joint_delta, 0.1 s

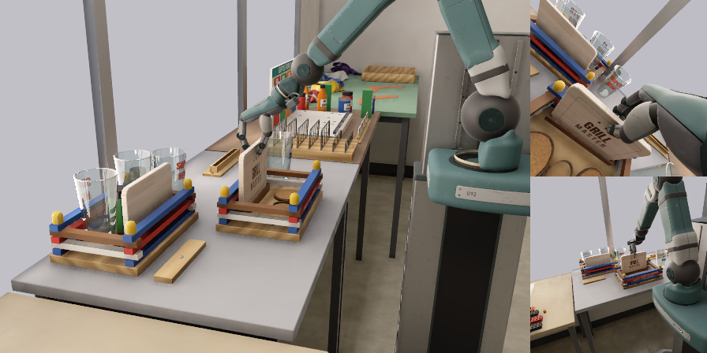R joints 95 17 122 1 -4, 26 -522 965, -4 -6 -100, -4 -100 6, 7, tips 16 35 124, 24 58 126, 7 58 125. Torso joints 608. Base. Camera 1216 -183 1312, -92 -24 -32, -25 97 1

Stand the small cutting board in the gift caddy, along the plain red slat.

R501499500501500493t502511496i499495498m500496498 B500500500
